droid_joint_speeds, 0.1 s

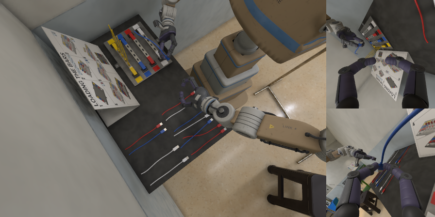R joints 12 20 -21 87 -42 18 153, 438 -49 171, 45 89 6, 64 -27 -72, 7, tips 0 -12 145, 0 12 146. L joints 87 48 -111 101 -16 13 34, 452 117 181, 24 -78 -58, 45 61 -65, 19, tips 0 18 130, 0 -18 131. Torso joints 533. Base. Camera 629 321 860, -11 -22 -97, -91 42 0

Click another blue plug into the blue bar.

[-0.22, 0.13, 0.10, 0.65, 0.36, -1.15, -0.16, 1.00, 0.000, 0.000, 0.000, 0.000, 0.000, 0.000, 0.12, -0.20, -0.04, 0.01, -0.44, -0.95, 0.43, 0.85, 0.000, 0.000, 0.000, 0.000, 0.000, 0.000, 0.000, 0.000, 0.000, 0.00]
